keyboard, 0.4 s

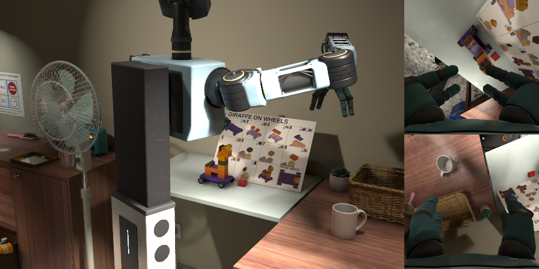R 436 333 1567, 0 100 0, -64 0 77, 112, tips 19 -66 131, 19 66 131, -19 66 131, -19 -66 131. L 44 501 1876, 2 100 -6, 97 -1 23, 39, tips 19 28 112, 19 -28 112, -19 -28 112, -19 28 112. Base. Camera 721, 0 26 97, 100 0 0

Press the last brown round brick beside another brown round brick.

L> a44 r10 w18 i2 x1
